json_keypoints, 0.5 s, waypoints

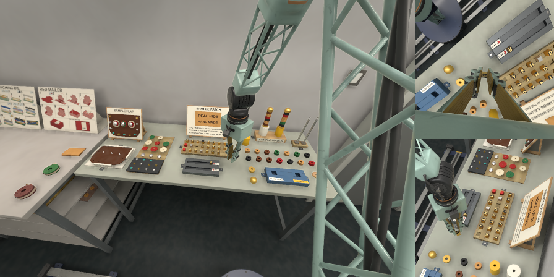R 600 149 85, 0 -1 -100, 70 71 0, 16. Camera 64 219 660, 76 8 -65, 11 -99 0
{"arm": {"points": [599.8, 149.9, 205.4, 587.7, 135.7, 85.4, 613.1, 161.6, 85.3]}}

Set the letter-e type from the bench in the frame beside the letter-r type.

{"arm": {"points": [596.7, 236.4, 205.5, 579.9, 231.4, 85.6, 612.9, 241.4, 85.5]}}
